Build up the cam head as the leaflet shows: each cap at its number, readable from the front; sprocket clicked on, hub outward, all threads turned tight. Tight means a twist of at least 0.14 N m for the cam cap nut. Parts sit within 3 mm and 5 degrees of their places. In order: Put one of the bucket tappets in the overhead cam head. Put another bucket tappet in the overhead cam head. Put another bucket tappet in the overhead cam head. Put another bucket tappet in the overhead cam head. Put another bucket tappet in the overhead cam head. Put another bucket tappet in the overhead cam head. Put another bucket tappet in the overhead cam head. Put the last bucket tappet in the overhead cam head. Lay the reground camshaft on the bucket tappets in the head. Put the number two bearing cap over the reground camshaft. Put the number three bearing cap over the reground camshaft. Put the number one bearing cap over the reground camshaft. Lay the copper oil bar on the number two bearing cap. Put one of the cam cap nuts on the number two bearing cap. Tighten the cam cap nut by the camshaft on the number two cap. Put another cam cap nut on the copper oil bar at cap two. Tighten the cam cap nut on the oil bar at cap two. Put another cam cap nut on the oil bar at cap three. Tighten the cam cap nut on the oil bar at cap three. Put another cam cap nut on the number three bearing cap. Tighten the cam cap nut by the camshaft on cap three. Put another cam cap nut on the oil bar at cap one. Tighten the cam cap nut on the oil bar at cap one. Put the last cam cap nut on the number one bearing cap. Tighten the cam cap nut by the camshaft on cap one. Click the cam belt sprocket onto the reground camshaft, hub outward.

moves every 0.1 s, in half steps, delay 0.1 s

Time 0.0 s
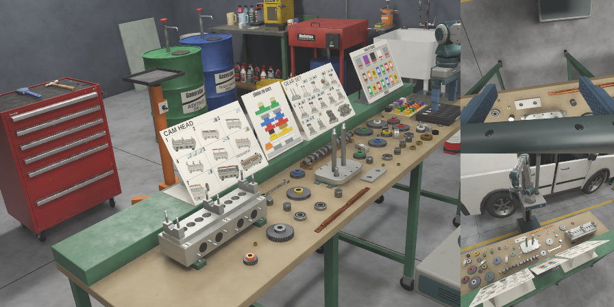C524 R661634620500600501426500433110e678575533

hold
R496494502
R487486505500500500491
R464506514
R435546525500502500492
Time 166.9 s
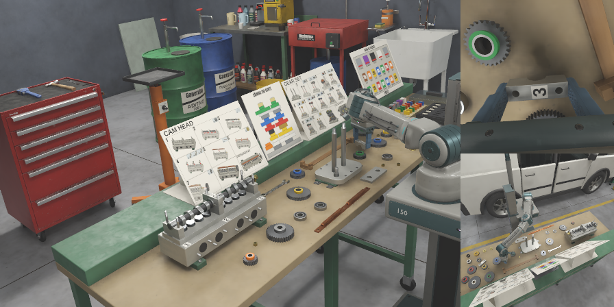C524 R632718753500600500459500591076e609643669

R440406445500456500500e425430446
R425414432500444500500e417432433
R416420423500438500500e418432423
R416420421498438498500
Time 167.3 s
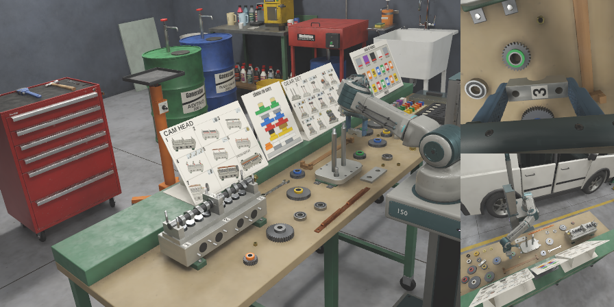C524 R619700741499600501431499572076e593628655

R418422421498438498500
R416420423498438500500
R410414416500434500500e458428407
R407412412500430500500e462434401
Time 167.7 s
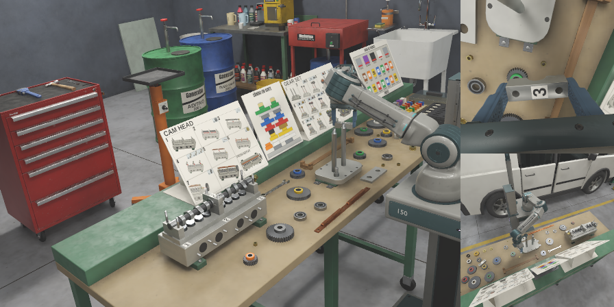C524 R602683725500600500407500536076e582613637

R416432421500438500500e471448414
R429456434498446500500
R419482427498438500500
R399498407500426500500e478468409
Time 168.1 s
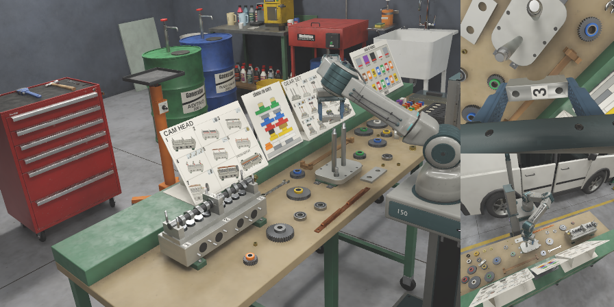C524 R585671709500600500400500492076e577603620

R390504398500422500500e476474403
R396506402500424500500e485478414
R401506409500426500500e492480423
R401506409500426500500e496482429
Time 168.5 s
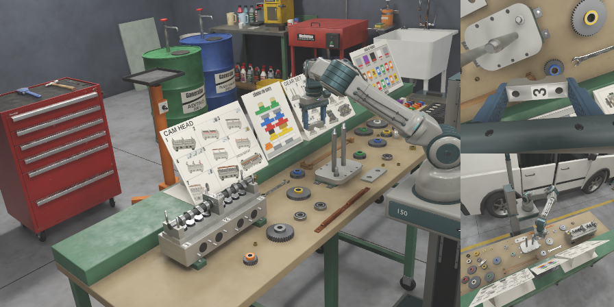C524 R563672689500600500420500441076e574598601

R399504407500426500500e499484436
R399506409500426500500e500488442
R401506409500428500500e500494448
R399504407498428502500e499498454
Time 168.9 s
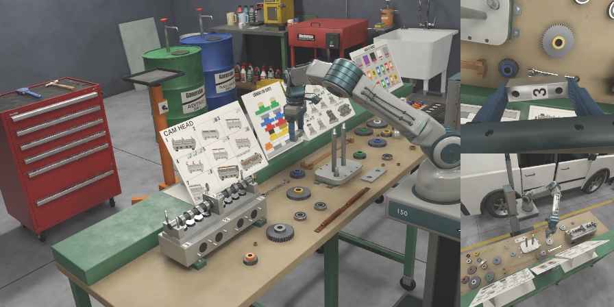C524 R543674670500600500462501408076e574596588

R401504407498426502500e496502459
R401506407500426500500
R401506409500426500500
R401506409500426500500
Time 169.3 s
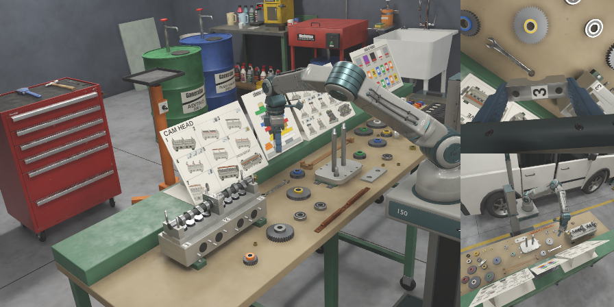C524 R522675650500600500514500401076e573597581

R401506409500428502500e484522480
R405506411500432502500e480530482
R423506429500444502500
R447502450500460500500
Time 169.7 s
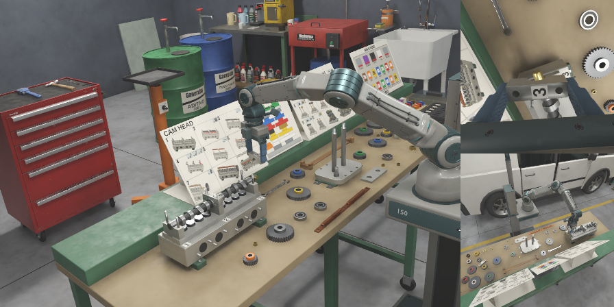C524 R502676631500600500561500421076e569602577

R475500475500478502500
hold
hold
hold
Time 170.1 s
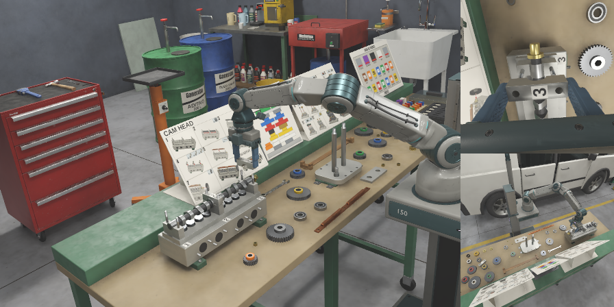C524 R497676627499600500571501430076e569603577

R498516500
R498530500500500498500
R498534502
R500530502
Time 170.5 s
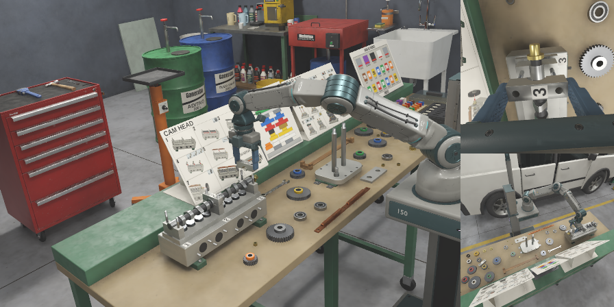C524 R497680627500600500571500430076e567605578

R500534500
R500542500
R500542500
R500534500
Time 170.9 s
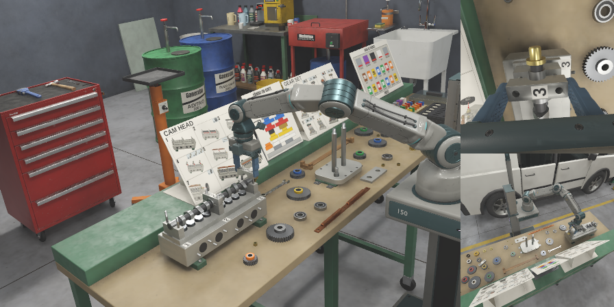C524 R496688627500600500571500430076e566608577

R500516500
hold
R500502500
hold
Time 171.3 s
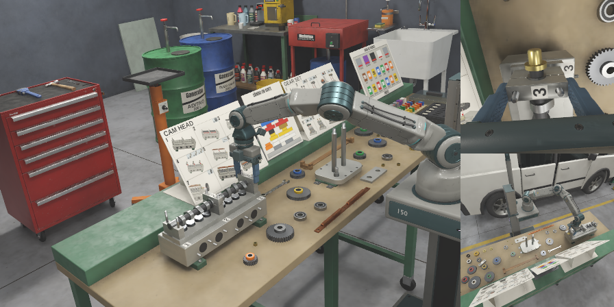C524 R496691627500600500571500430076e565609577

R500502500498500500513
hold
R500500500500500500500
hold
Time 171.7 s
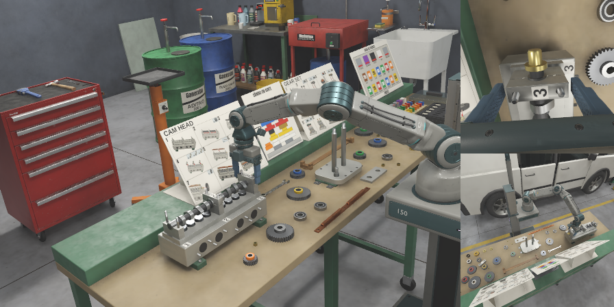C524 R496692627500600500571500430089e565609578

hold
hold
R502468502e504492496
R509440507500502500500e512478497
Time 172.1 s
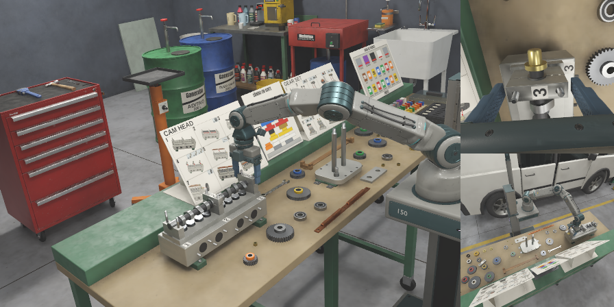C524 R497690627500600500571500430089e565608577

R535432528500508500500e524460503
R567446553500514500500e529450509
R591462574500518500500e535446516
R604474584500520500500e534452520
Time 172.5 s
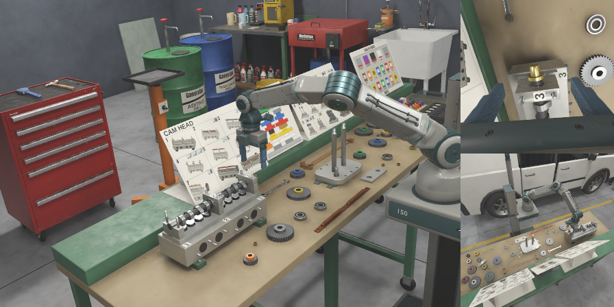C524 R508678636500600500565500424089e571598579

R609482588500522500500e531458526
R609482590500522500500e529464531
R609482588500522498500e526468535
R609484588500522498500e526474541
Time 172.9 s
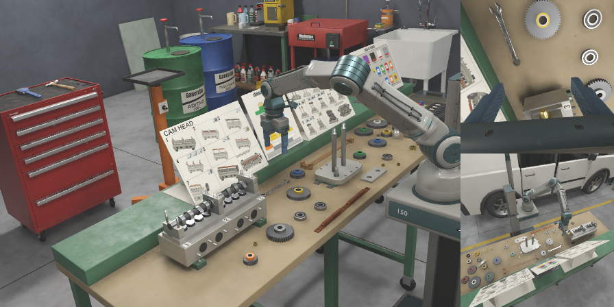C524 R531674655500600500552500415089e578590585

R609484588500522500500e524478543
R609482588500522500500
R609482588500522500500
R604484584500522498500e521492552
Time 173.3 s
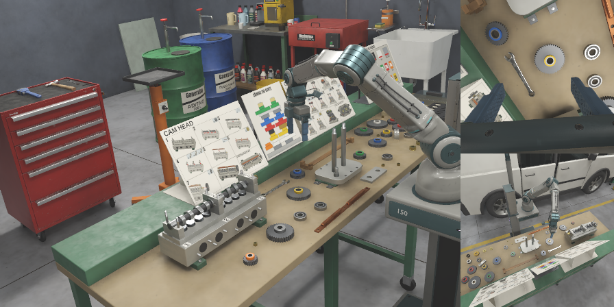C524 R553671673500600500538500408089e583586595

R585486568500518498500e513498544
R561490549500512500500e509500531
R531494526500506500500e504498517
hold
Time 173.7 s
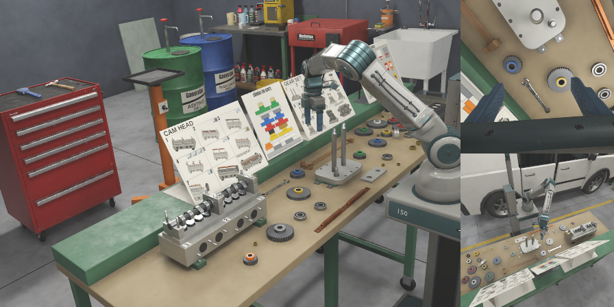C524 R567669685500600499529500404089e585586602

hold
hold
B499500500
B492500500
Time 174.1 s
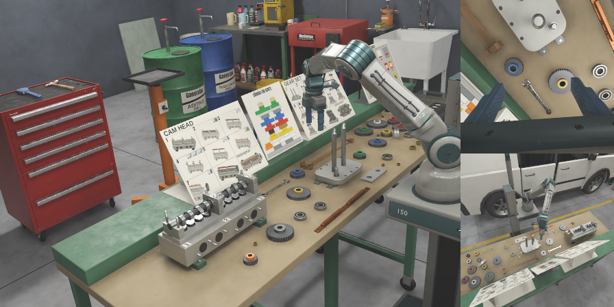C524 R567669685500600500529500404089e585585602

B478500501
B462500501
B450500501
B443500500
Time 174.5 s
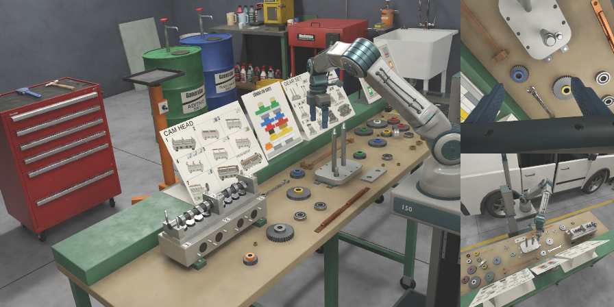C524 R576669694500600500529500404089e595586612

B441500501
B443500501
B451500501
B463500501
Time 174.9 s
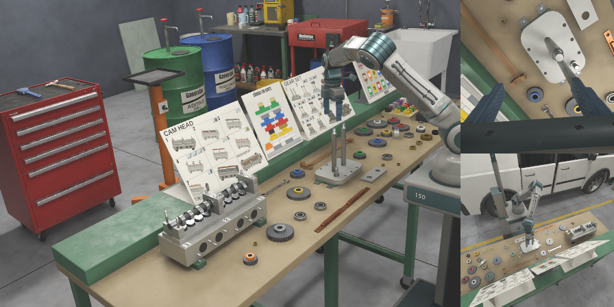C524 R593669711500600500529500404089e611585628

B478500501
hold
hold
hold
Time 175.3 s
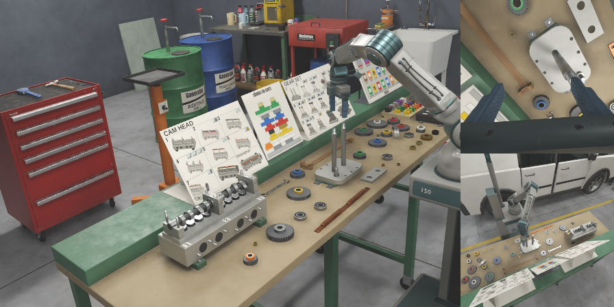C524 R596669714500600500530500404089e615585632

hold
hold
hold
hold
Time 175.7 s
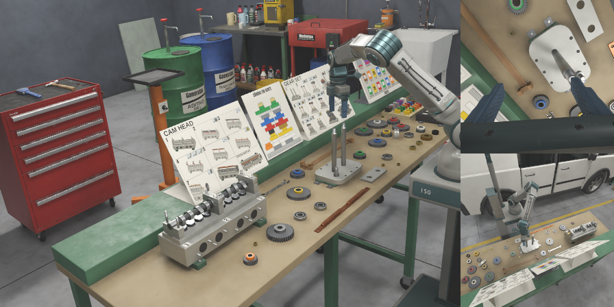C524 R596669714500600500530500404089e615585632

R519506514500504500500
R539514532500508500500
R568530558500514500500
R589542574500518500500e503524569
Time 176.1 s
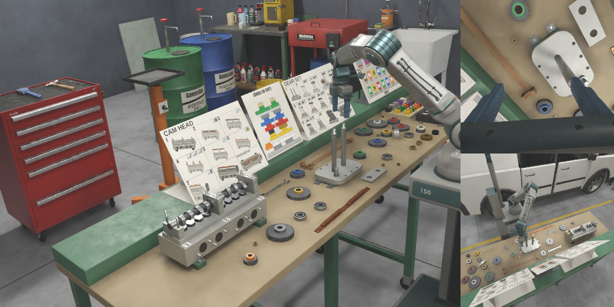C524 R603672720500600500524500403089e615587638

R600552581500520500500e504532579
R600552581502520500500e509536583
R598552579502520500500e517538586
R596552579500518500500e523542587
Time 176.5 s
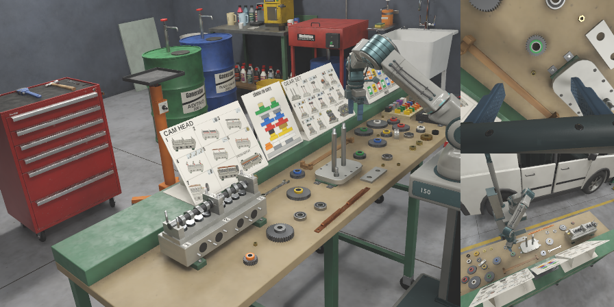C524 R624682737500600500510500400089e617594655

R594552577500518500500e527546587
R594552577502520500500e533550586
R594550577502520500500e539554585
R594550577500518500500e547558586
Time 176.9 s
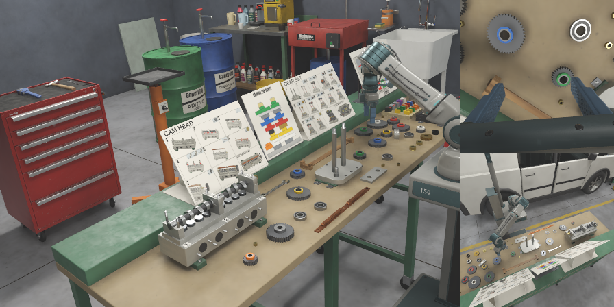C524 R643693754500600500496500400089e624605674

R596552577500518500500e555560584
R594552577502520500500e562564581
R594552577502520500500e568570576
R594552577502518500500
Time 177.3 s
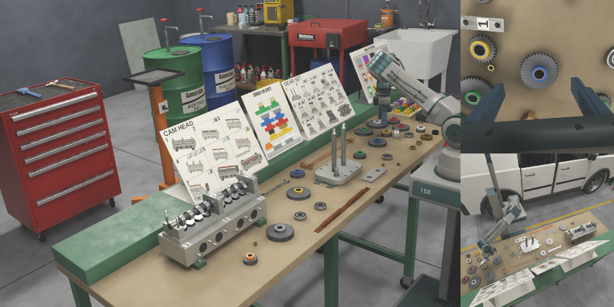C524 R663704770500600499482499402089e637619691

R596554577500518500500
R591552572500518500500
R565546551502514500500
R533538528502508500500
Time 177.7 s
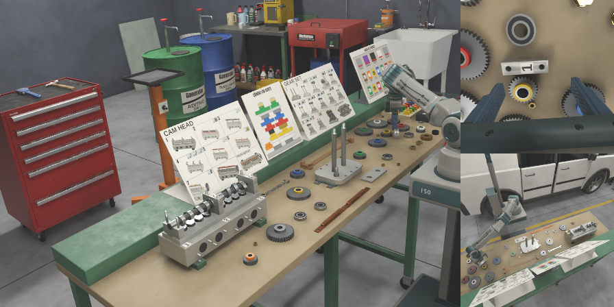C524 R681715784500600499470499404089e655634703

R507520511
hold
hold
R500500500
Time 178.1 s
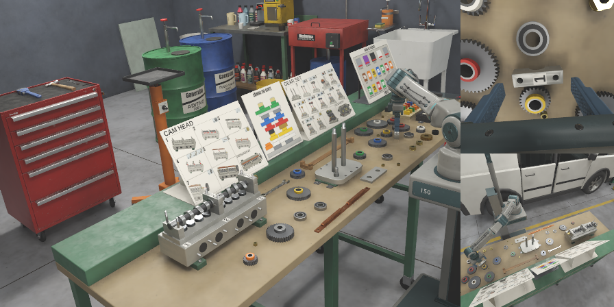C524 R682718786500600499469499405089e657637704

R500504500
R502520498
R502536498
R502542498
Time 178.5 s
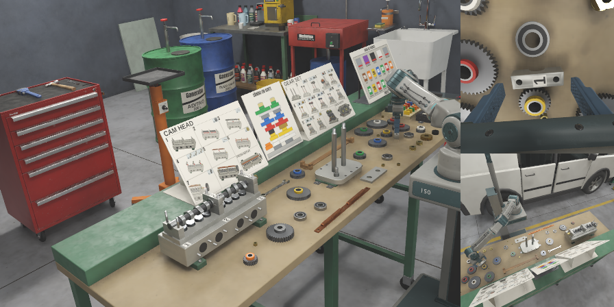C524 R682722785500600500469500405089e658639705

R500534500
R500520498
R500508500
hold
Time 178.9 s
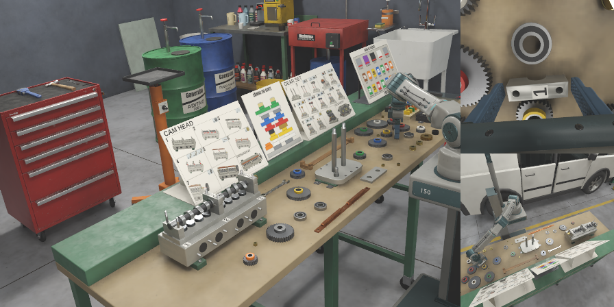C524 R683727785500600500469500405089e658642705

R500498500502500500460
R500498500502500500460e490504499
R498498500500500500460e494506499
R498502500500500500490
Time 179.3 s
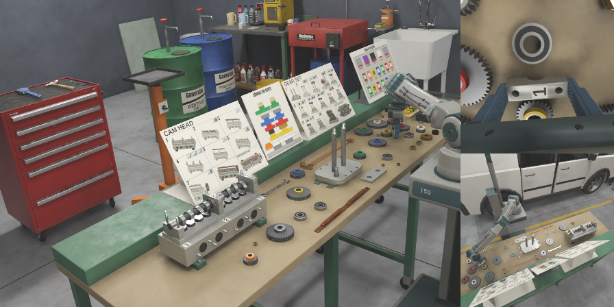C524 R683726785500600500469500405076e657642705

R500500500500500500490
R500500498500500500490
hold
hold
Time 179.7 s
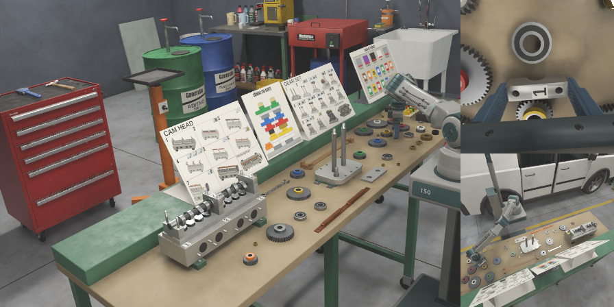C524 R682726785500600500469500405076e657642705

hold
hold
R500470500
R496440498
R480416484500496500500
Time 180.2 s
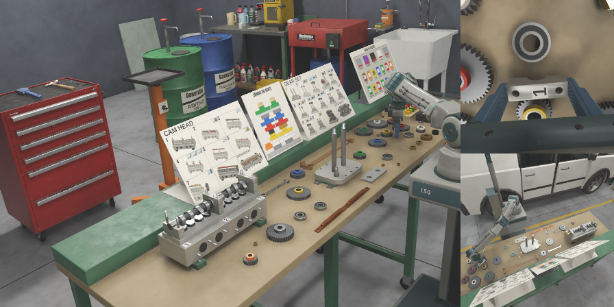C524 R682721785500600500469500405076e656638704

R459414465500492500500
R433420447500488500500e424420456
R417434431498484500500
R408442424498482500500
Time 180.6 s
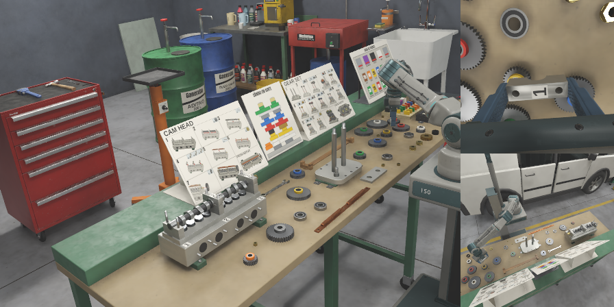C524 R670705775499600500477500403076e642622695

R408444424500482498500
R410444422500482498500e430432422
R408444422498482500500e438440419
R408444424498482500500e447442416
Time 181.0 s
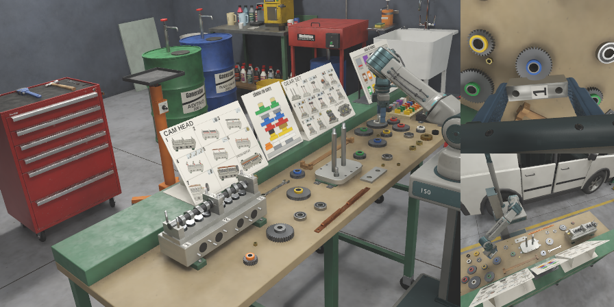C524 R651693759500600501490501401076e628607679

R408444424498484500500e455444415
R408442422498484500500e463446412
R408444422500482500500e469450410
R408444424500482500500e475454411
